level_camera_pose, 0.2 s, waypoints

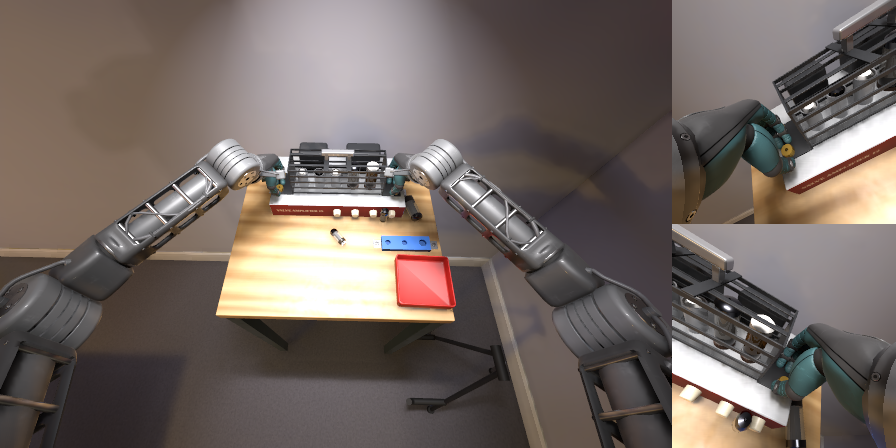R 155 573 464, -12 99 0, 3 0 100, 22, tips 17 28 124, 24 65 125, 6 65 125, -10 40 66. L -158 571 460, 10 100 0, -2 0 -100, 22, tips 15 -28 124, 24 -65 125, 6 -66 126, -10 -40 66. Head 1 59. Camera 649, 0 86 51, 100 0 0
R539643366488599500503500600022t500500500i500500500m500500500r500500500 L461643365510600500498500400022t500500500i500500500m500500500r500500500 E500500

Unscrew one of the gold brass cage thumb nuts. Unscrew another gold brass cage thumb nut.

R541644364490599501508500600015t479507496 L462643365510599500498500400022r500499500 E499500
